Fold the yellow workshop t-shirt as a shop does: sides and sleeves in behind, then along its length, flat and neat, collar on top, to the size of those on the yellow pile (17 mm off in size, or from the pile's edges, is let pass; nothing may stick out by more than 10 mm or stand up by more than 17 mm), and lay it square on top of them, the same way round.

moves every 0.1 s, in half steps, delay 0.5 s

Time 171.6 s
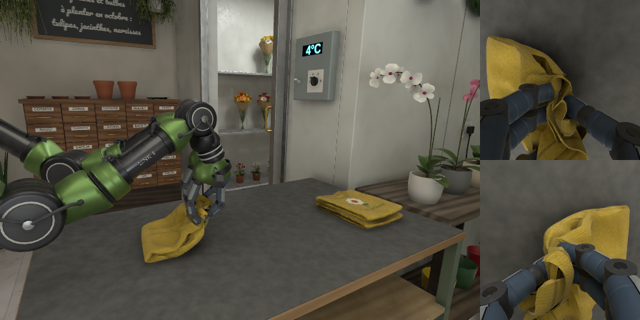C512 R478570410473596495411473464000t500490645i512505647m488507646e412548361 L472569434477596485589527536001t500509643i512491645m488491645e391548429

R463466484505500485500 L454464485507500483500
R463470486505500485500 L455468483505500485500
R464474487507500485500 L457470484504500487500
R470478488504500489500 L464478487504500489500
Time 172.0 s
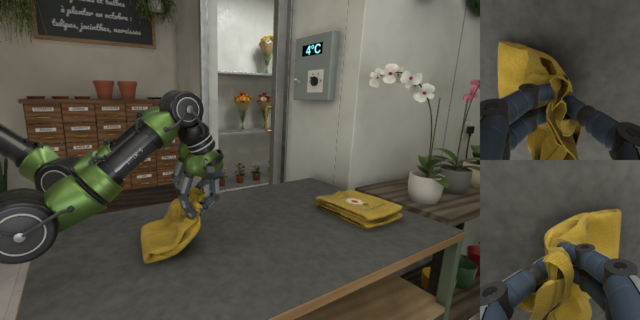C512 R475564407481598498409482463000t500490645i512505646m488507646e410553359 L467563434485598488591519537001t500509643i512491645m488491645e387553428

R478486491502500492500 L474484490
L483492493
R492496498
hold
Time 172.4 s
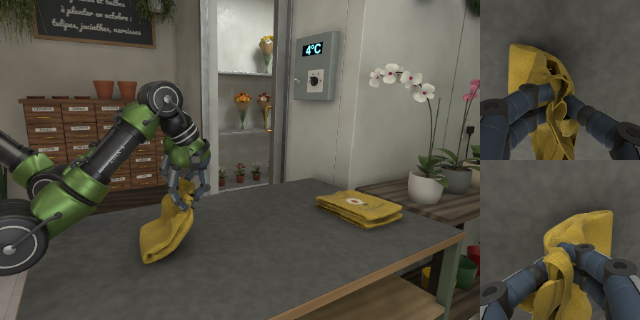C512 R470559404489599501408491463000t500490645i512505646m488507646e406557358 L460558433494599492592509537001t500509643i512491645m488491645e383558426

hold
hold
L498496499
R498490499e501492498 L498490499e500492500
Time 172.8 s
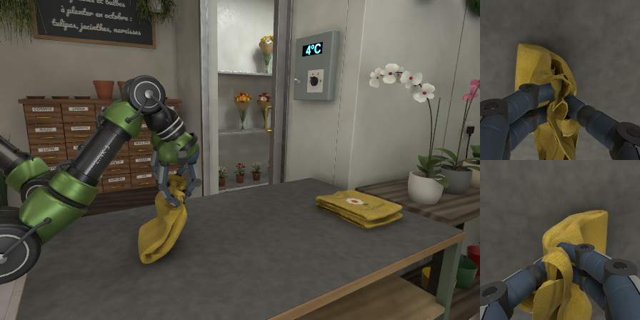C512 R467557403495600503407496463000t500490645i512505646m488507646e403560357 L456555431499600494593504538001t500509643i512491645m488491645e381561425

R498480499e501482498 L498480499e500482500
R498462499e501464498 L498464499e500466500
R498448499e502452501 L498448499e502452501
R498432499e506440502 L498432499e506440500
R499430497e506438502 L498430499e506436500
R499432497e504438501 L498432499e504438501
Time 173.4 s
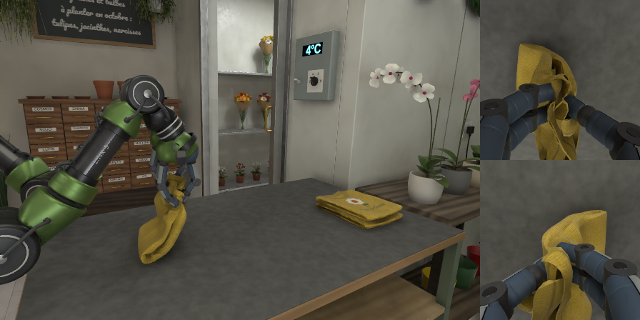C512 R467556403495600503407496463000t500490645i512505646m488507646e403560357 L455555431499600494593504538001t500509643i512491645m488491645e381561425

R499438497e503440499 L498438499e502440501
R498440499e500442500 L498440499e500442500
R498440499e500442500 L498442499e500442500
R498442499e500442500 L496442499e500444500
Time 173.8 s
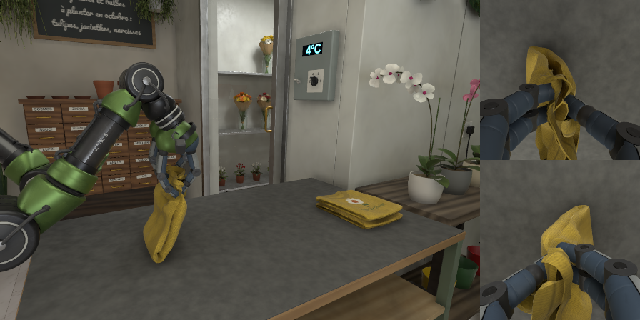C512 R467549403495600503407496463000t500490645i512505646m488507646e403553358 L455548431499600494593504537001t500509643i512491645m488491645e381554425

R498442499e500444500 L496444499e500444500
R498444499e501444498 L496444499e498446499
R498442499e500444500 L498442499e500444500
R498444499e501444498 L498444499e500444500
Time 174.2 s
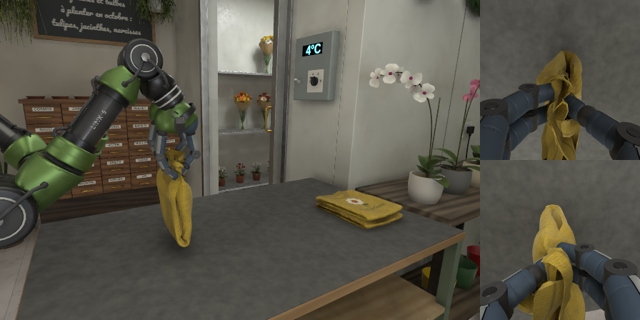C512 R467539403495600503407496463000t500490645i512505646m488507646e404544358 L456538431499600494593504537001t500509643i512491645m488491645e382545425

R498444499e501444498 L498442499e500444500
R498448499e499446497 L498448499e497446501
R498458499e495454496 L498458499e494454500
Re495470496 Le494470500
